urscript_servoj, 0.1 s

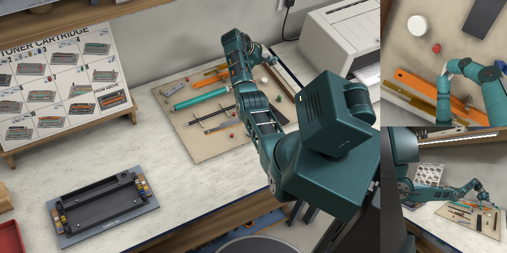R joints 48 65 40 -44 -87 -114, 426 -519 50, -6 -11 -99, 48 87 -13, 83, tips 0 -122 127, 12 7 153, -12 7 152. Torso joints 496. Base. Camera 36 581 1252, 30 -51 -80, -85 -53 3
servoj([0.8306, 1.1289, 0.7061, -0.7733, -1.5249, -1.9816])
rq_move(111)
set_thumb([0.000, -0.122, 0.127])
set_index([0.012, 0.007, 0.153])
set_middle([-0.012, 0.007, 0.152])
set_torso([0.496])
set_base([0.000, 0.000, 0.0000])

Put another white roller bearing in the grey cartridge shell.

servoj([0.8121, 1.0889, 0.9453, -0.7696, -1.6567, -2.1198])
rq_move(137)
set_index([0.009, 0.005, 0.151])
set_middle([-0.008, 0.004, 0.151])
set_base([0.000, 0.000, -0.0003])
